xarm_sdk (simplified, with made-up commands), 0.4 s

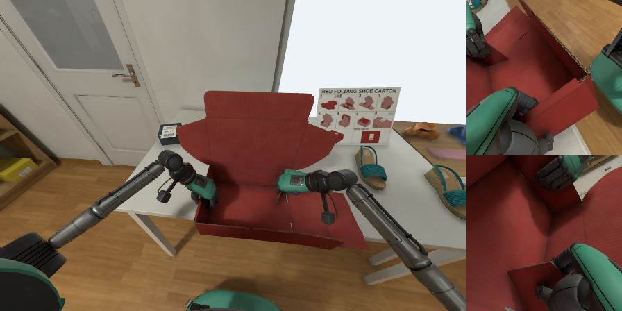R 478 -132 844, 36 -1 -93, 15 99 5, 0, tips 15 45 123, 19 58 126, 4 53 126, -13 49 121, -28 48 109. L 395 161 830, -1 18 -98, -3 98 18, 9, tips 15 -41 122, 20 -64 124, 4 -65 124, -12 -65 121, -28 -66 109. Base. Head 7 39. Camera 115 11 1357, 72 10 -69, 12 -99 -1
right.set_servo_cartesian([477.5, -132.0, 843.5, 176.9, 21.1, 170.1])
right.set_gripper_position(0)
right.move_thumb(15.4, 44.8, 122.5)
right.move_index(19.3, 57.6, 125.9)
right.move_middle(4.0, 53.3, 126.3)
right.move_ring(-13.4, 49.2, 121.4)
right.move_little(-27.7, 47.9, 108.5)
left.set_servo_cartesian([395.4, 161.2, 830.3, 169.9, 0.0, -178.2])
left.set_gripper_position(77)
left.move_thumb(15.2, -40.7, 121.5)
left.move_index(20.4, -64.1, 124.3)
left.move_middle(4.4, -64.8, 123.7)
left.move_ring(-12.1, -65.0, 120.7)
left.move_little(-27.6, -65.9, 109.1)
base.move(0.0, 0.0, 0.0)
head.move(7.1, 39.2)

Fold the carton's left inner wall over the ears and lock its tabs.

right.set_servo_cartesian([477.8, -134.5, 833.7, 177.6, 20.6, 170.1])
right.move_thumb(19.9, 73.2, 106.8)
right.move_index(19.6, 36.8, 117.1)
right.move_middle(5.0, 40.2, 119.9)
right.move_ring(-12.1, 44.4, 119.1)
right.move_little(-27.5, 47.7, 108.4)
left.set_servo_cartesian([396.3, 161.9, 812.5, 178.8, -0.1, -178.3])
left.set_gripper_position(30)
left.move_thumb(16.2, -43.7, 120.5)
left.move_index(20.5, -60.6, 123.6)
left.move_middle(4.1, -62.8, 123.9)
left.move_ring(-12.9, -65.5, 120.9)
left.move_little(-27.6, -62.9, 109.1)
base.move(0.1, -0.2, 0.0)
